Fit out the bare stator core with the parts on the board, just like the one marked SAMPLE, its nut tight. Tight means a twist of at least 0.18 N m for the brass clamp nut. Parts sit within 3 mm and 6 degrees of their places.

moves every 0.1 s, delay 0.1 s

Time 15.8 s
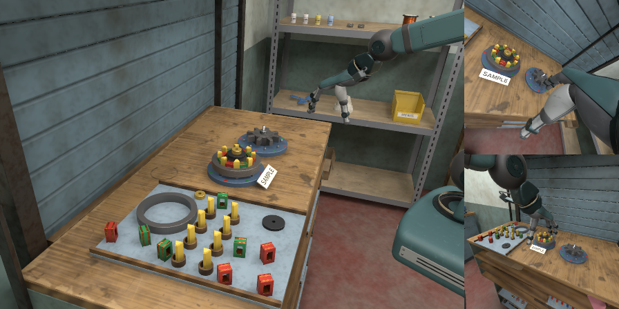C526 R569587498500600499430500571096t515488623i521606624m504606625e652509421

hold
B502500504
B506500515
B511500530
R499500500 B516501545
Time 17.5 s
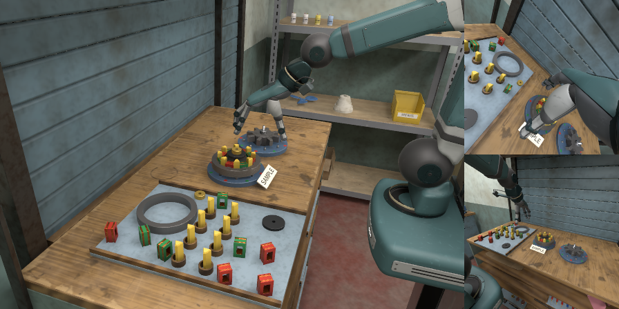C526 R519587463500600499404500528096t515488623i521606624m504606625e630509436

R501500500
hold
hold
hold
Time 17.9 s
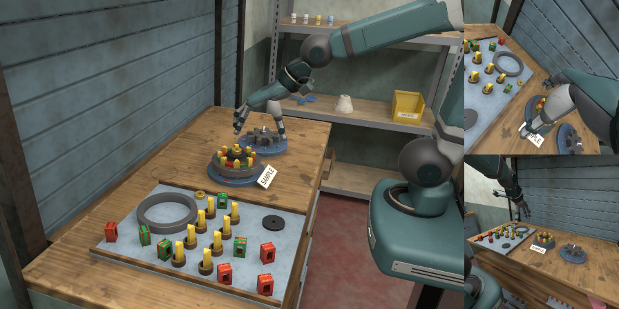C526 R519587463500600499404500528096t515488623i521606624m504606625e630509436

hold
Rm500498500
Ri498500500m500481499
Ri496500500m500456485
Ri495500500m501444462
Ri496500500m502456456
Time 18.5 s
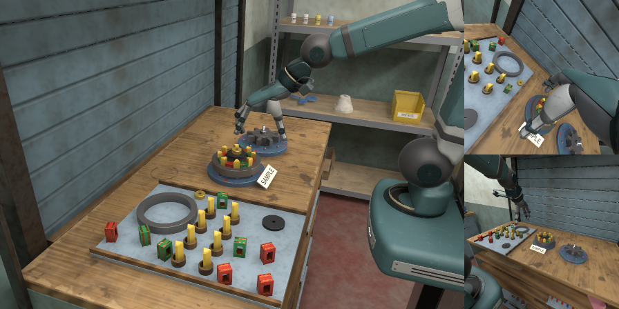C526 R519587463500600499404500528093t515488623i519606624m504586623e630509436

Rm502480467
hold
Rm501498493
Rm500500495
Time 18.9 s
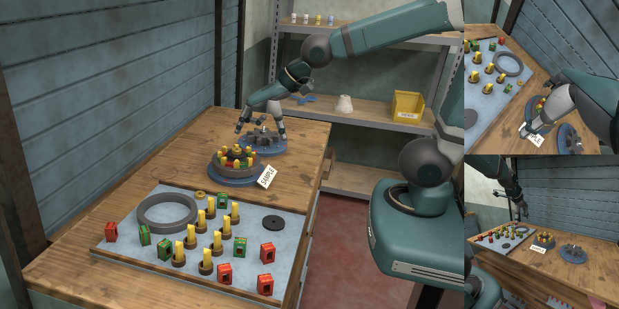C526 R519587463500600499404500528072t515488623i516605624m506544579e630509436

R500498500m500500496
R500493500e500493500
R500486500e500485500
R500480500e500480500
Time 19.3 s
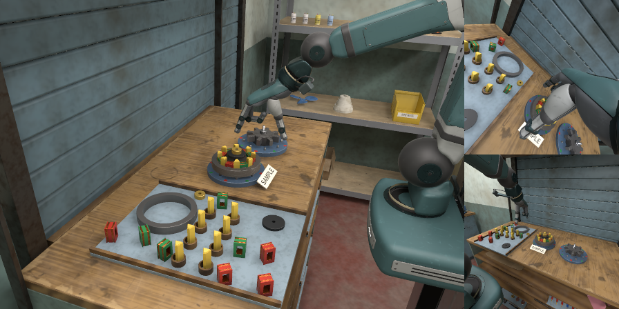C526 R519585463500600499404500528072t515488623i516605624m506544574e630508436

R500475500e501480500
R500474500e501480500
R500477500e501479500
R500480500e500479500
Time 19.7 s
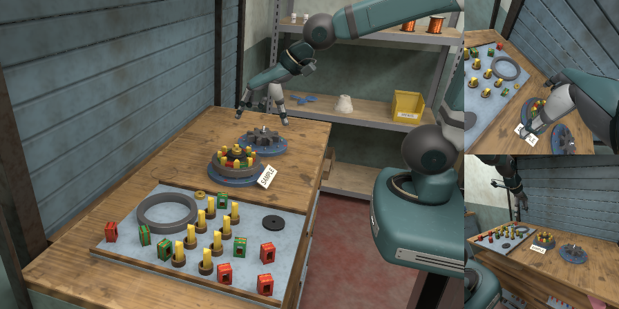C526 R519575463500600499404500528072t515488623i516605624m506544574e630499436

R500480500e500479500
R500480500e500479500
R500480500e500479500
R500479500e500479500
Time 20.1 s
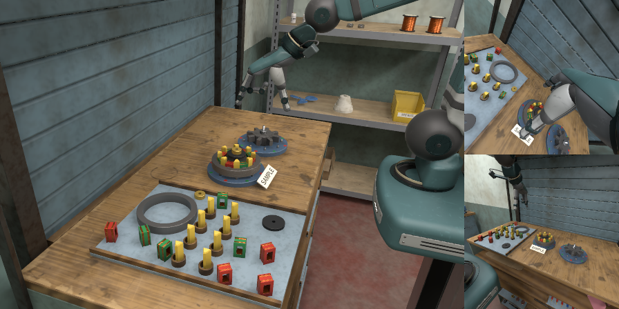C526 R519568463500600499404500528072t515488623i516605624m506544574e630490436

R500479500e500479500
R500479500e500479500
R500480500e500479500
R500482500e499479500
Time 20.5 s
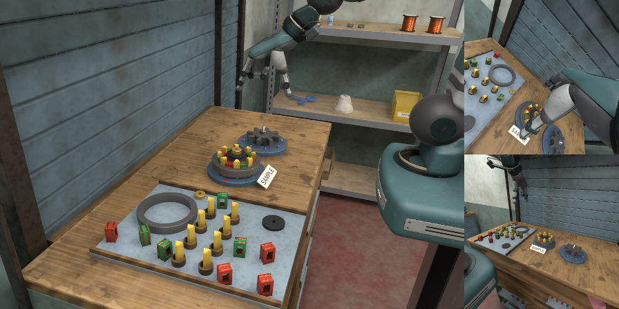C526 R519557463500600499404500528072t515488623i516605624m506544574e630481436

R500488500e498480501
hold
R500499501
hold
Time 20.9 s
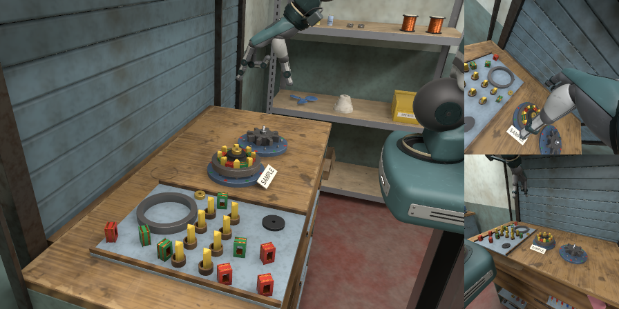C526 R519552463500600499404500528072t515488623i516605624m506544574e629474436

hold
R500499500
R499500499t500505501i500491501
R495504494500497498500t500512501i500483499
R490510488501493496500t500512501i500484497
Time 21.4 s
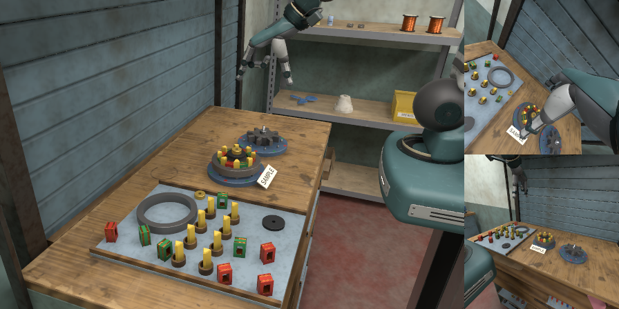C526 R519552463500600499404500528070t515489623i516603624m506544574e629474436

R481519480502488493500t500512499i500486488
R474526472502484491500t500511493i500488484
R467533463503479488500t500513486i501489487
R464538457504476487500t500511484i501490493
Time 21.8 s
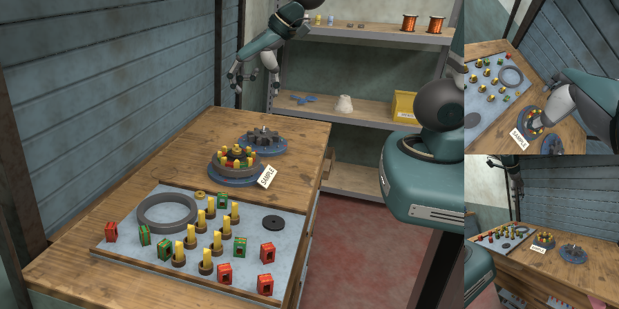C526 R512560455510600503401509512043t515504623i516581614m506544574e617472440

R462540454505474487500t501511488i501491499
R461540453505474487500t501512494i500495500
R461540453505474487500t500504499i500498499
R462540452505473488500t500508497i501491496m500500498
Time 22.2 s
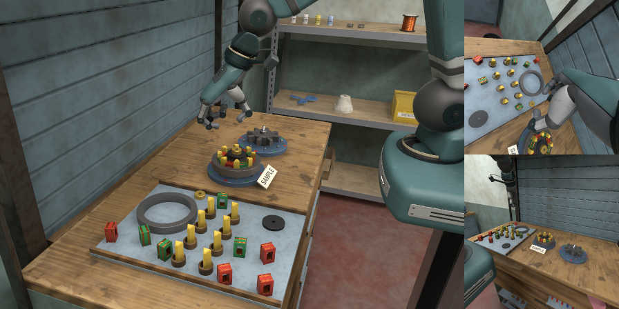C526 R497576438526595517407529478023t516519607i517570608m506544574e588476440

R463540452505473488500t500501499i500499500m499500500
R463540453505473488500m500500501
R462541454505473488500t501500500i500501501m500500501
R464541456504474489500i500501500
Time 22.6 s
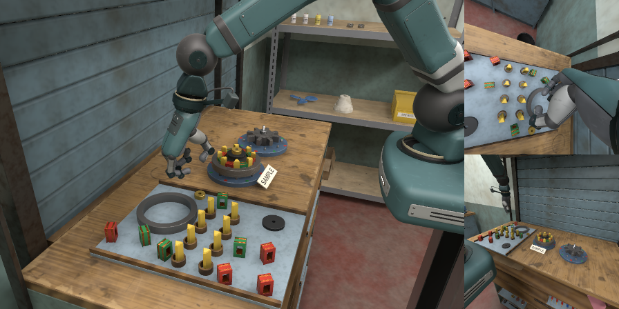C526 R482592420533587536430549448017t516524606i517567607m506544574e560492432

R471541465503479491500i500501500
R480539475502485494500
R489532487501492497500t500501501
R496523496
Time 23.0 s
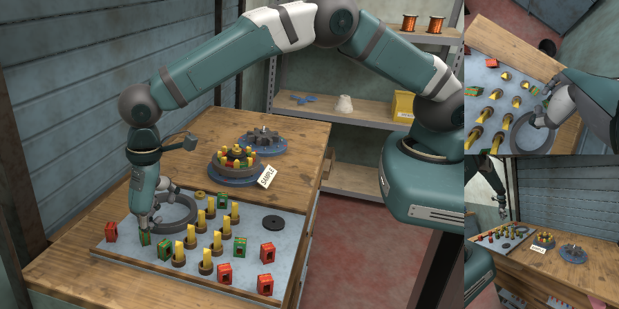C526 R469609405532580551457560433017t517525606i517569607m506544574e541516421

R500512500500499501500
hold
hold
hold
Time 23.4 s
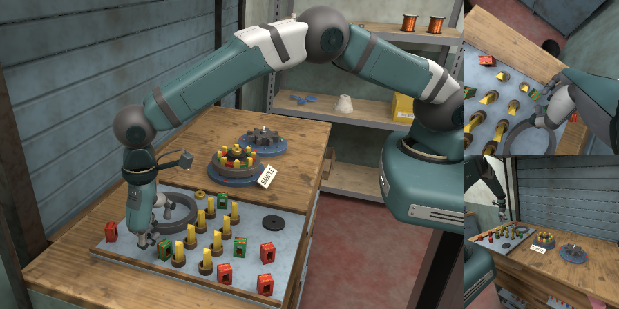C526 R468616404531580552459560432016t517525607i517569607m506544574e539521420

Rt501505505
hold
Rt501504505
Rt500501504
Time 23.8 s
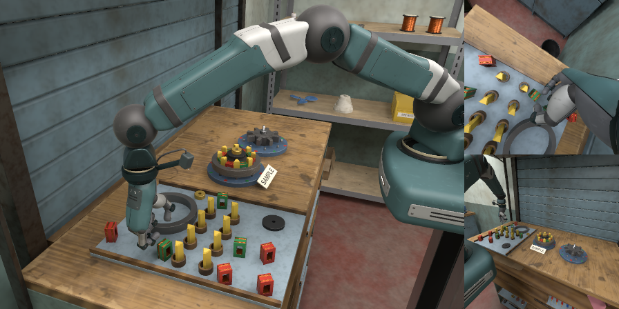C526 R468616404531580552459560432012t518529611i517569607m506544574e539520420

Rt499500504
Rt499499504
Rt499498503
Rt500498503
Rt500497503
Rt500497503
Rt499497503
hold
R500501500
R500509500
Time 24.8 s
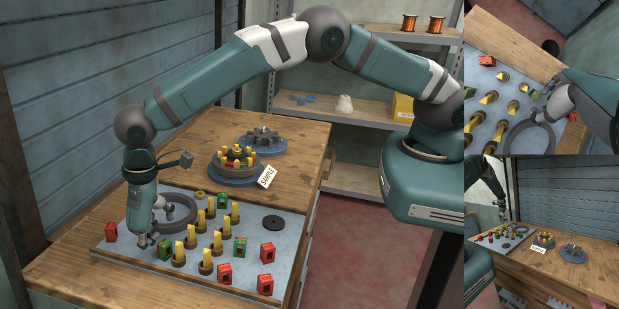C526 R468616404531580552459560432017t516524621i517569607m506544574e539520420

R499519499t500499501
R499524499500499500500
R500523499
R502516501t500499500
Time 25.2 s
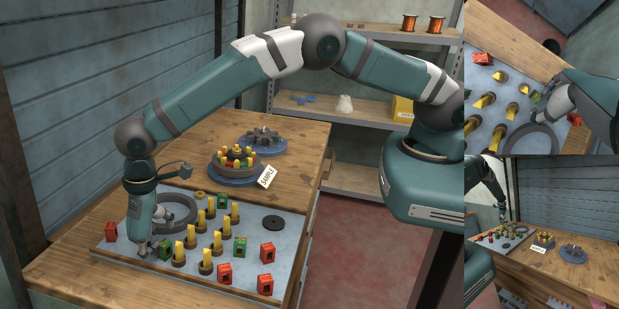C526 R468622404531580552459560431018t516523622i517569607m506544574e537524420

R502508503
R501503503t500499500
hold
hold
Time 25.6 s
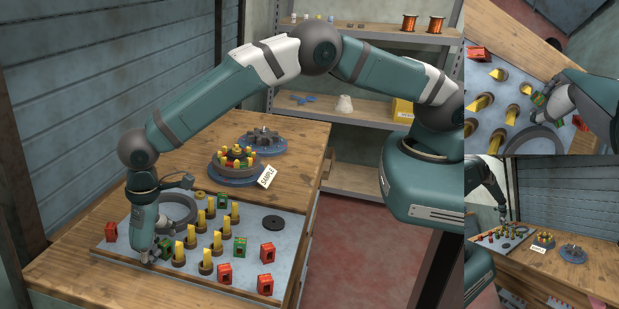C526 R468627405530580552459560431019t516522622i517569607m506544574e537526420

Rt500487501
Rt500502500
Rt500521498
Rt501530497
hold
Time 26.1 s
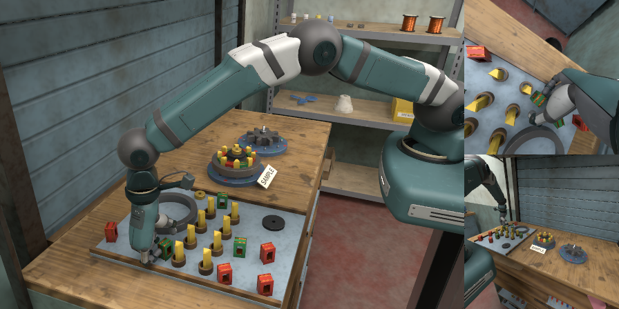C526 R468627405530580552459560431019t516523622i517569607m506544574e537526420

Rt501518496
Rt504516496
Rt504517496
Rt504517495
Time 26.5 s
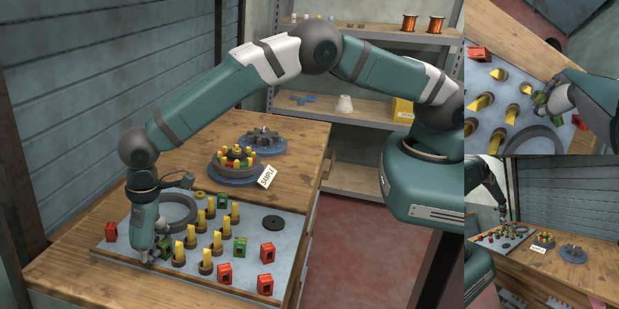C526 R468626405530580552459560431006t516537623i517572608m506544574e537526420

Rt503516495
Rt503514496
hold
hold
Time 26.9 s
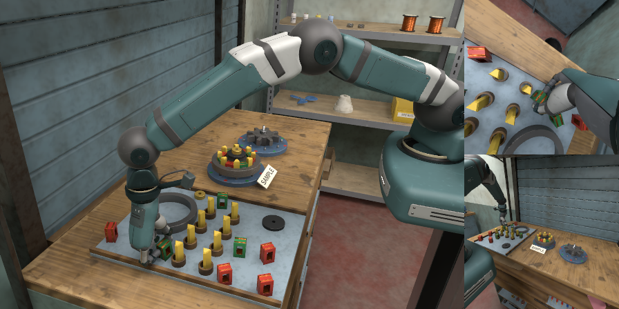C526 R468626405530580552459560431005t517538624i517573608m506544574e537526420

R501498500
R501492500
R500480501
R501467502
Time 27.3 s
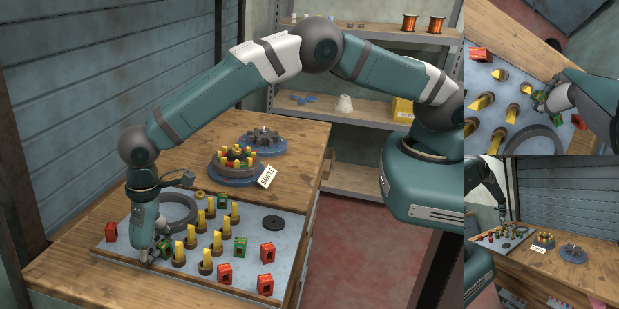C526 R469625405530580552459560431004t518540624i516575609m506544574e537525420

R504457507500501500500
R509455517500502500500
R519469535500504500500
R528487552500506500500
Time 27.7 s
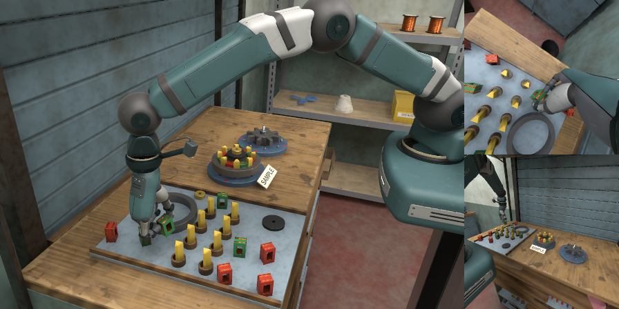C526 R470609408531580551458560432003t519541624i516576609m506544574e542514423

R532497560500507500500
R532500561500507500500
R533500560500507501500
R533500560500507501500
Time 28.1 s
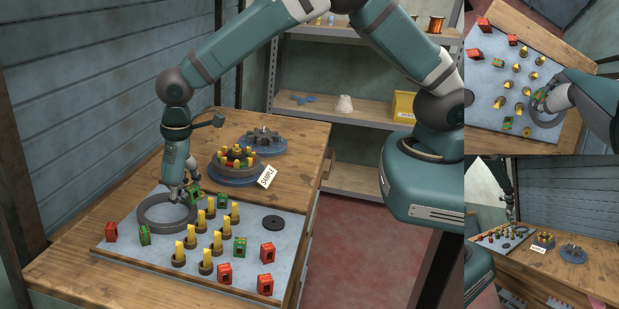C526 R483606432535580548452559436003t519541624i516576609m506544574e551500435

R533499560500507500500
R532500561500507500500
R532500561500507501500
R532500561500507501500
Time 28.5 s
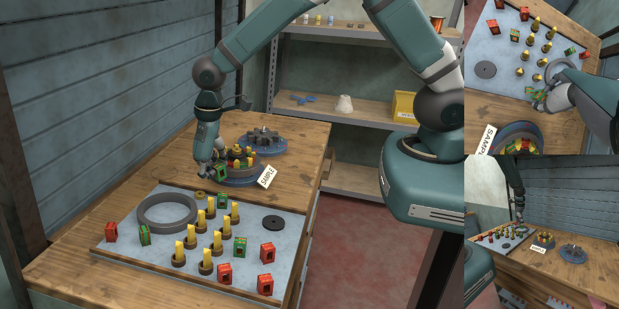C526 R497606457538581545444559441003t519541624i516576609m506544574e560491446

R533500561500507500500
R532500562500507500500
R532500562501507501500
R532499561501507501500
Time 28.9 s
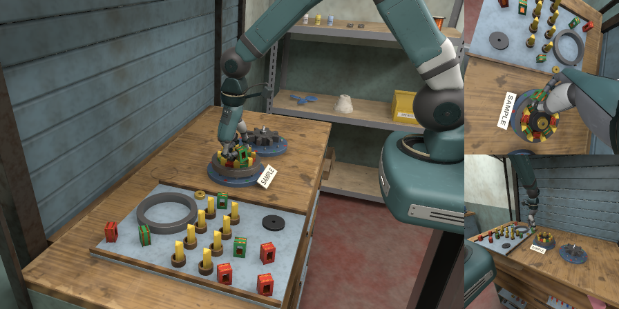C526 R511606483542581541438559448003t519541624i516576609m506544574e567488457

R533499562501507500500
R533500562501507500500
R533501562501507500500
R532502560501507501500
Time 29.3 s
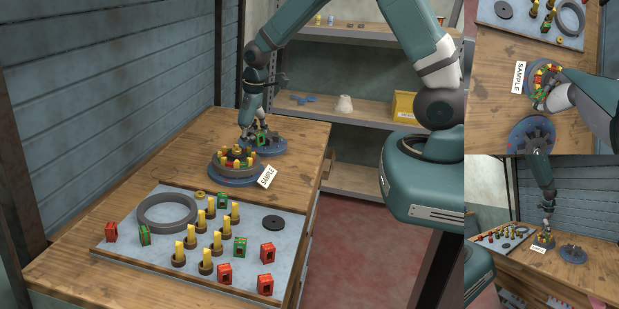C526 R525605509546581537432559456003t519541624i516576609m506544574e573487468

R528510553501506501500
R522521542501504500500
R512528525
R504530510
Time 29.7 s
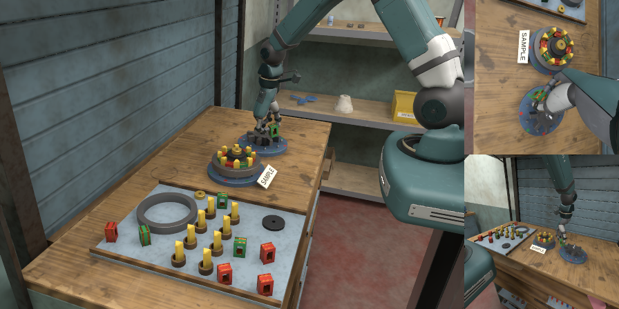C526 R537610530549581534428559462003t519541624i516576609m506544574e576491479

R500526502
R500520500
R500511500
hold
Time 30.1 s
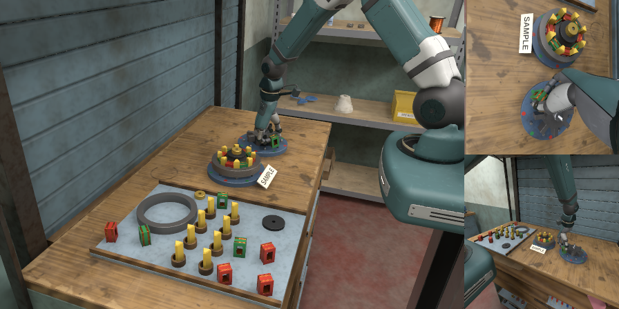C526 R538621533549581534428559463003t519541624i516576609m506544574e573497485

hold
hold
hold
R500501499499500499500
R500503497498499498500
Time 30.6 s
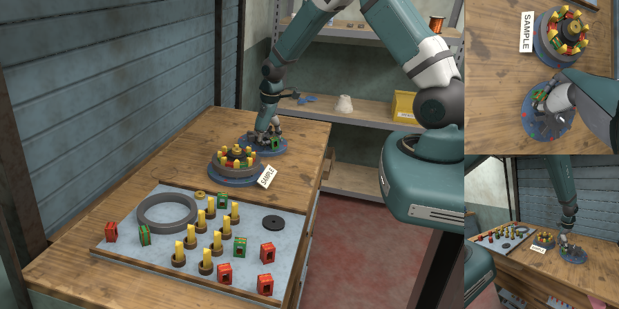C526 R538622533549581534428559463003t519541624i516576609m506544574e572497485

R500505498
R500504499
R500502500
hold
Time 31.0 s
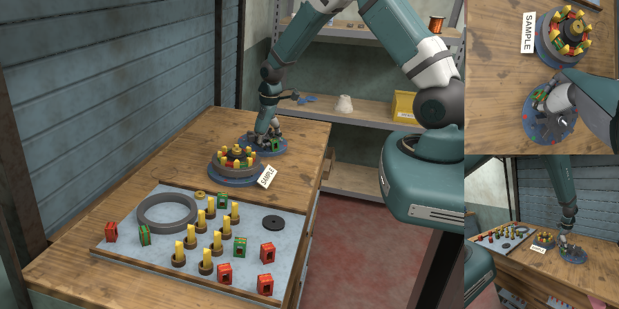C526 R538623532550580533430559461003t519541624i516575609m506544574e571499486

hold
Rt500480501i500500501
Rt504479500i500501500
Rt507478500i500501500
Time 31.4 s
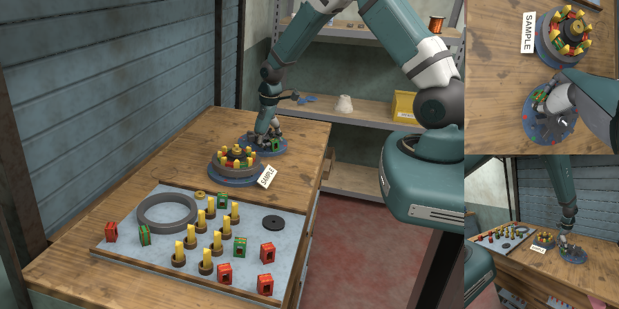C526 R538623532550580533430559461009t519535624i516574609m506544574e571499486

Rt500479499
Rt495494500
Rt493502501
Rt495508501
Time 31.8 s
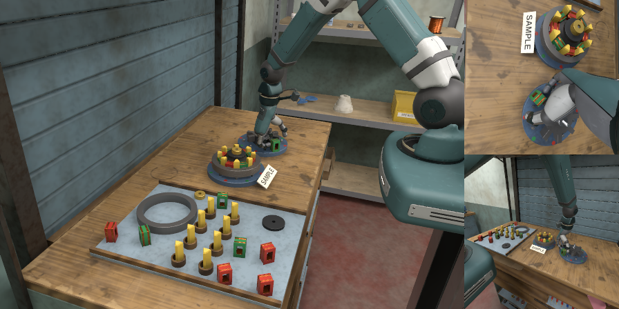C526 R538623532550580533430559461031t519514624i516576609m506544574e571499486

hold
Rt499504500
hold
Rt499500500
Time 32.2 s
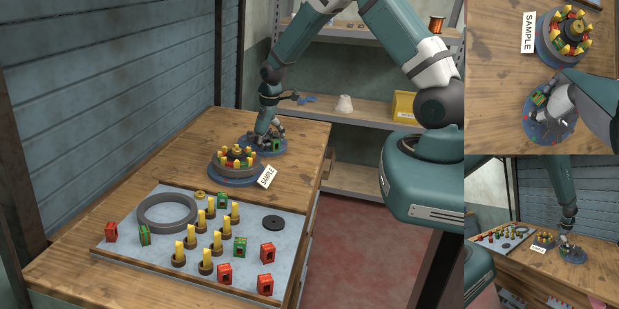C526 R538623532550580533430559461023t516521625i516575609m506544574e571499486

Rt500501500
R500499500500499500500t500495499i501494499
R499492500500498500500t502495493
R498485499500495500500t501495484i501494499
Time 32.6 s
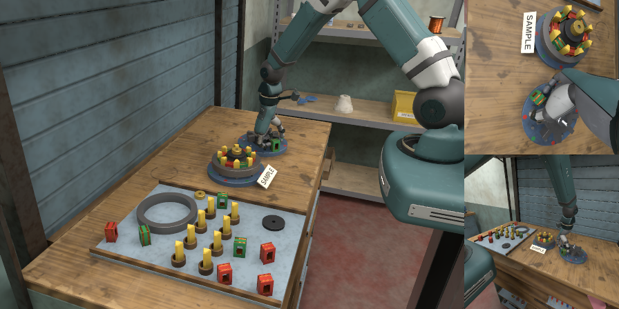C526 R538623532549580533430559460023t515520624i517573608m506544574e571499486

R499483498500483499500t500497483
R501486498500471499500t499500488
R501492499500465498500t500506495
R501497499500464498500t501509498i500498499m500500499
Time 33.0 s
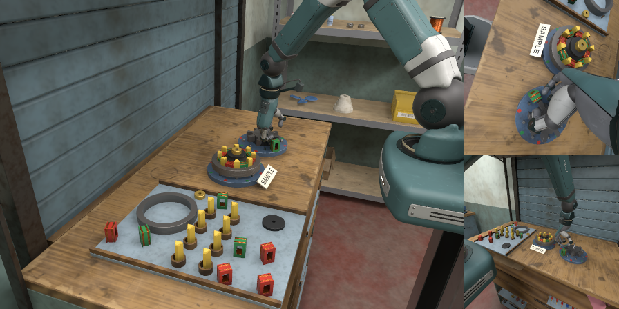C526 R537617532538580547446560442023t516518607i517569608m506544574e573495482

R501499499500463499500t501504499i499500500m500500501
R501500499500462499500t500501499i500498499m500500499
R501500499500462499500t500504498i501494498m500500498
R501500499499462499500t500500499i500499500m500500499
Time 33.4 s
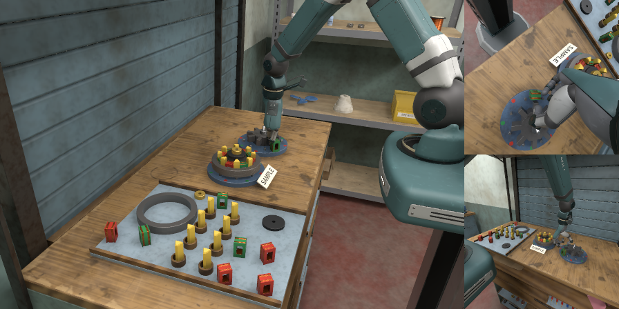C526 R537616532509579561486561422017t517524606i517568607m506544574e574493480

R501499499499462499500t500500501i499502501m500500501
R502500499499464499500i499504501
R502500499499469499500
R501500499500477500500i500501500
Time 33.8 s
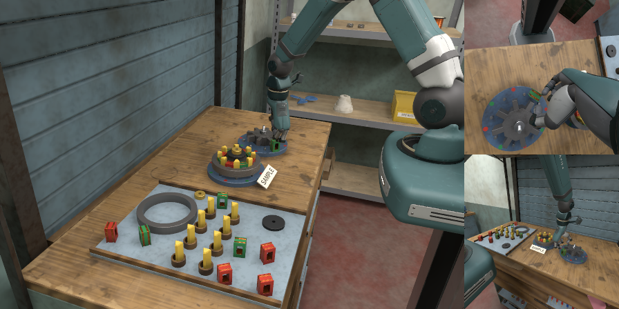C526 R536616531478580556529560426016t517525607i517568608m506543574e576491479

R500500500500487500500
hold
hold
hold
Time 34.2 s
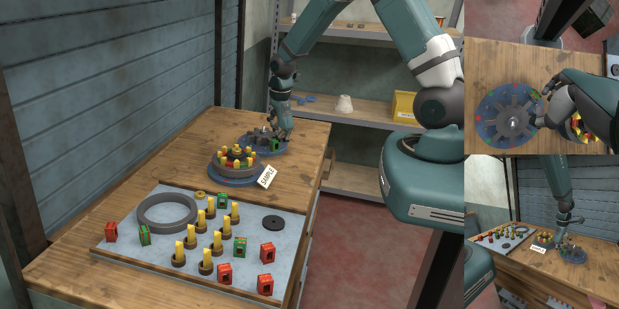C526 R536616531469580552541560431016t517525607i517569607m506544574e577491479

Rt501510504
hold
Rt501508504
Rt500503504
Rt500500504
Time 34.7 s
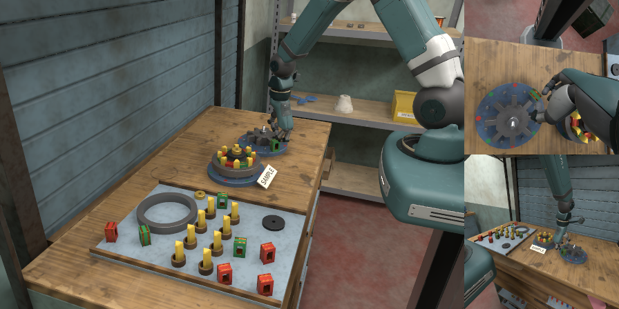C526 R536616531469580552541560431008t518533611i517569607m506544574e577491479

Rt500499504
Rt500498503
Rt499498503
Rt499497503
Rt499497503
Rt500497503
Rt500497503
Rt499497503
R502506500
R503513500500501500500t500500501
R502516501
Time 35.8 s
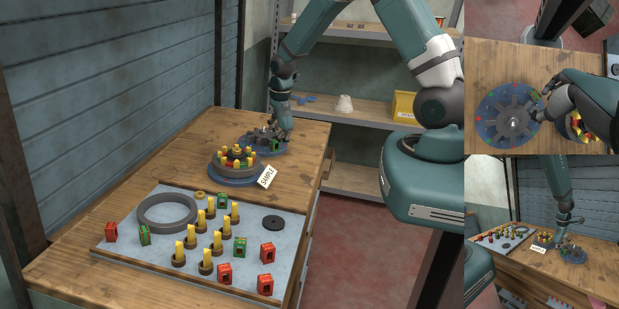C526 R536617531469580552541560431015t516526622i517569607m506544574e577491480

R501516501t500499500
R499510502t500499501
R499505503
Rt500501500
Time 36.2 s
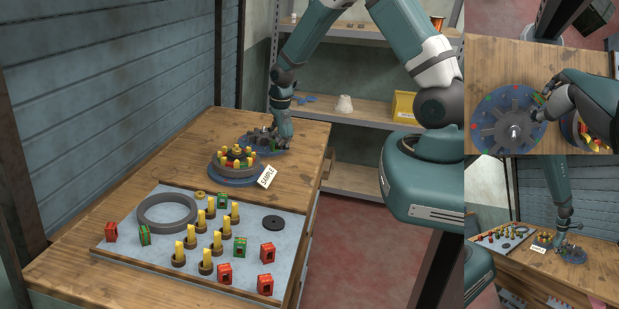C526 R536623532470580552540560431015t516526622i517569607m506544574e574494483

Rt500499500
Rt500499500
hold
R499500500t499484501
Rt500501500
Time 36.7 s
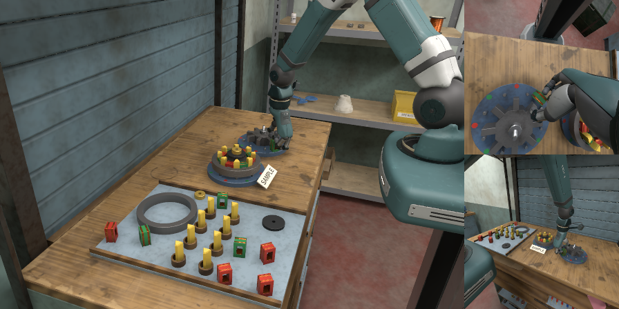C526 R536624532470580552540560431016t516525623i517569607m506544574e574495483

Rt501522497
Rt501528497
hold
hold
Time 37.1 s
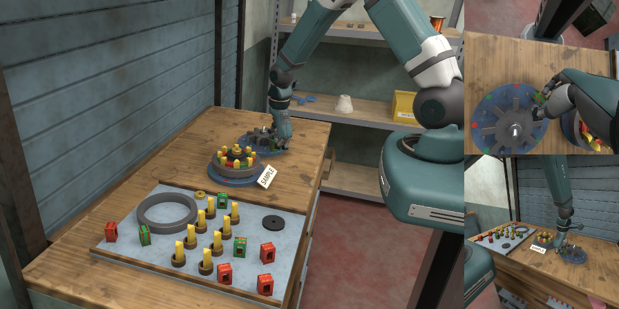C526 R536624532470580552540560431004t516537622i517569607m506544574e574495483

Rt501510497
Rt503509497
hold
hold
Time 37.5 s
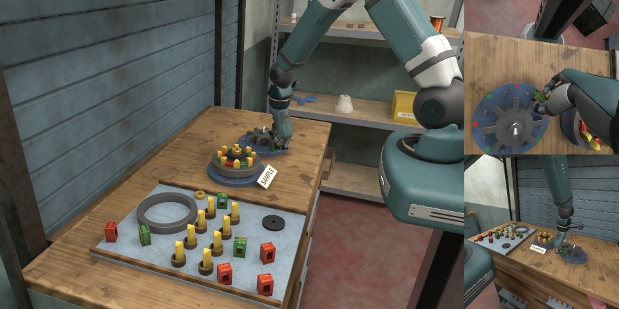C526 R536623533470580552540560431002t516540622i517570608m506544574e574495483

R501500499499499499500t503509497
R500497500498498498500
R499495501497496497500
R497494502496495497500t502507497
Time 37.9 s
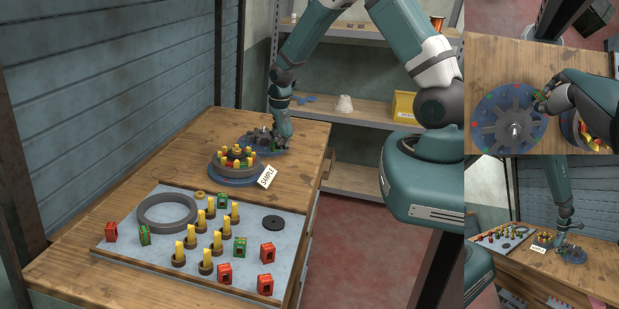C526 R536623532470581551542559431000t518543622i517571608m506544574e574495483

R498496501497497498500t502505498
R499499501499499499500t501503498
R500500500t501502498
Rt501501498
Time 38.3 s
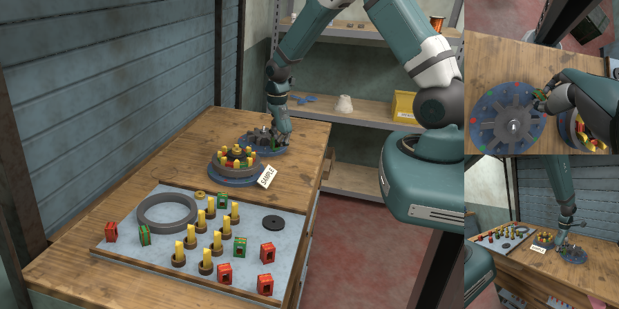C526 R535621533470584546547555431000t520543622i517572608m506544574e574495483

Rt502503498
hold
hold
R498502501
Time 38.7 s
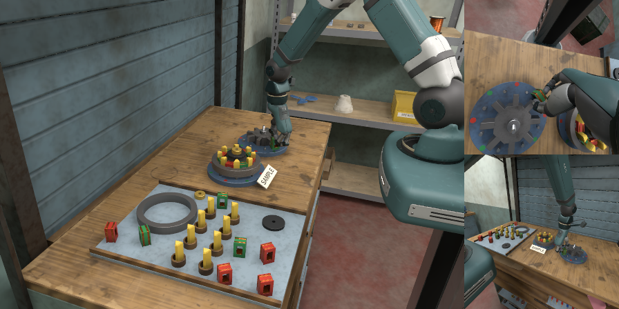C526 R535621533470584546547555431001t521542621i517571608m506544574e574495483

R497504502501500501500
R496504502
R496503503501500501500
R497501504
